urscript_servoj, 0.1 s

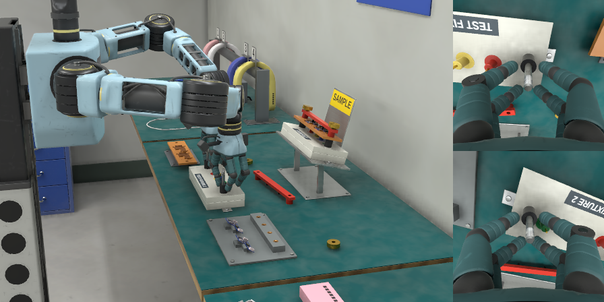R joints 90 35 -102 107 -94 79 142, 430 -96 859, 0 0 -100, -35 94 0, 24, tips 19 -19 131, 19 22 131, -19 11 128, -19 -11 128. L joints 102 31 -115 106 -85 69 168, 431 91 858, 0 0 -100, -10 100 0, 26, tips 19 21 131, 19 -21 131, -19 -15 129, -19 15 129. Torso joints 661. Base. Camera 81 -1548 1436, 22 92 -31, 97 -23 0
servoj([1.5632, 0.6170, -1.7732, 1.8728, -1.6436, 1.3723, 2.4765]) # right
rq_move(199) # right
set_thumb([0.019, -0.019, 0.131]) # right
set_index([0.019, 0.022, 0.131]) # right
set_middle([-0.019, 0.011, 0.128]) # right
set_ring([-0.019, -0.011, 0.128]) # right
servoj([1.7725, 0.5356, -2.0098, 1.8560, -1.4918, 1.2025, 2.9341]) # left
rq_move(196) # left
set_thumb([0.019, 0.021, 0.131]) # left
set_index([0.019, -0.021, 0.131]) # left
set_middle([-0.019, -0.015, 0.129]) # left
set_ring([-0.019, 0.015, 0.129]) # left
set_torso([0.661])
set_base([0.000, 0.000, 0.0000])

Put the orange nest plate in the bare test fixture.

servoj([1.6249, 0.6282, -1.7147, 1.8624, -1.5231, 1.4778, 2.4826]) # right
rq_move(109) # right
set_thumb([0.019, -0.041, 0.131]) # right
set_index([0.019, 0.040, 0.131]) # right
set_middle([-0.019, 0.038, 0.131]) # right
set_ring([-0.019, -0.038, 0.131]) # right
servoj([1.8378, 0.5849, -1.9627, 1.9040, -1.4403, 1.2684, 2.7838]) # left
rq_move(153) # left
set_thumb([0.019, 0.031, 0.131]) # left
set_index([0.019, -0.031, 0.131]) # left
set_middle([-0.019, -0.028, 0.131]) # left
set_ring([-0.019, 0.029, 0.131]) # left
set_base([0.000, 0.000, 0.0001])
